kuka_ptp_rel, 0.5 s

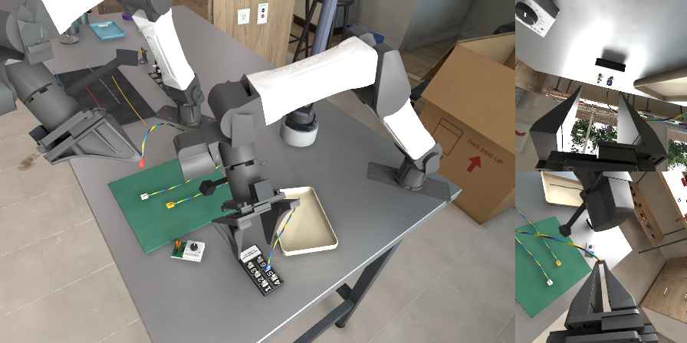R joints -6 22 80 74 43 46, 425 -189 191, 12 73 -67, 73 40 56, 9. L joints 49 47 58 82 134 106, 419 15 52, 47 51 -72, -79 61 -8, 64. Camera 736 92 533, -71 -19 -68, -33 94 9

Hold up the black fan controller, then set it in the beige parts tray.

R: PTP_REL {A1 -0.29, A2 0.27, A3 -0.29, A4 0.43, A5 -0.65, A6 -0.23}
R: GRIP(0.0)
L: PTP_REL {A1 -0.28, A2 1.03, A3 -0.80, A4 0.77, A5 0.35, A6 0.01}
